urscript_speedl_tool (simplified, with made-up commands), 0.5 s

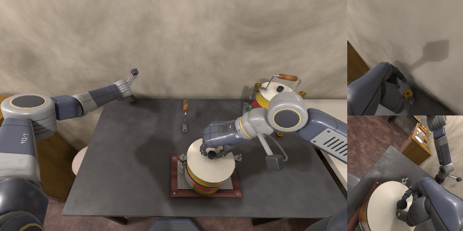R 119 452 224, -1 100 3, -99 -1 14, 15, tips 18 25 124, 17 66 126, 7 45 63, -10 43 56, -22 42 51. L -238 591 632, 26 89 38, 83 0 -56, 24, tips 15 -20 124, 15 -74 125, 7 -44 75, -10 -40 66, -21 -39 59. Base. Head 0 50. Camera 1416, 0 77 64, 100 0 0

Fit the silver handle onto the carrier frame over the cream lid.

right: speedl(in_tool([-0.025, 0.008, -0.048, 0.01, 0.00, -0.01]), a=5)
right: rq_move(198)
right: set_thumb([-0.004, -0.002, 0.000])
right: set_index([-0.003, 0.007, -0.001])
right: set_middle([0.000, -0.001, 0.016])
right: set_ring([0.000, -0.004, 0.014])
right: set_little([0.001, -0.006, 0.014])
left: speedl(in_tool([0.000, 0.000, 0.000, 0.00, 0.00, 0.00]), a=5)
left: rq_move(191)
left: set_thumb([0.000, 0.000, 0.000])
left: set_index([0.000, 0.000, 0.000])
left: set_middle([0.000, 0.000, 0.000])
left: set_ring([0.000, 0.000, 0.000])
left: set_little([0.000, 0.000, 0.000])
set_base([0.000, 0.000, 0.000])
set_head([0.00, 0.00])
